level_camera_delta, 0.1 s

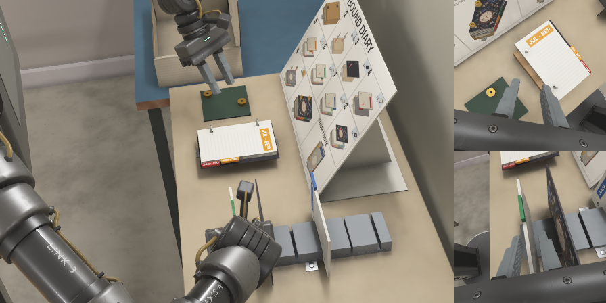R -71 1006 836, -8 70 70, 99 0 11, 25. L -100 973 1232, 34 88 -32, -69 0 -73, 32. Base. Camera 1100, -6 69 72, 100 9 0

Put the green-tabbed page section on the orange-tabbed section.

R500500501500500500476 B500500500
